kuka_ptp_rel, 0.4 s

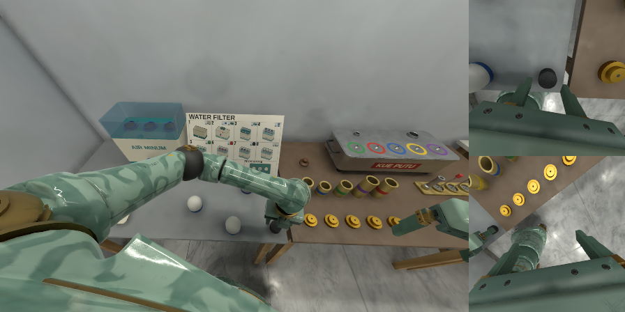R joints 94 72 -88 124 -126 110 -163, 385 -318 270, 0 0 -100, 0 -100 0, 110. L joints 65 7 -93 89 89 -99 126, 380 -30 60, 0 -1 -100, 20 -98 1, 57. Torso joints 345. Base. Head 24 48. Camera 136 32 640, 61 27 -74, 41 -91 0

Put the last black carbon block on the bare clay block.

L: PTP_REL {A1 -2.62, A2 -0.96, A3 -0.47, A4 -3.93, A5 -3.50, A6 3.08, A7 -3.20}
